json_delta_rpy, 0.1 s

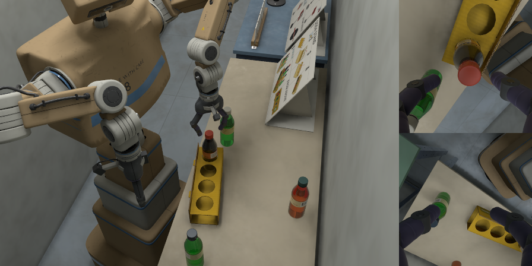R 329 -290 1095, 0 0 -100, -77 64 0, 57, tips 0 -37 146, 0 36 147. L 310 94 971, 0 0 -100, -63 -78 0, 58, tips 0 37 146, 0 -37 147. Base. Camera 811 -699 1916, -40 58 -72, 85 53 -5

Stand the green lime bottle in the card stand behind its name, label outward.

{"right": {"position": {"x": 8.2, "y": -4.1, "z": -12.2}}, "left": {"position": {"x": 1.2, "y": 16.7, "z": 19.5}}}
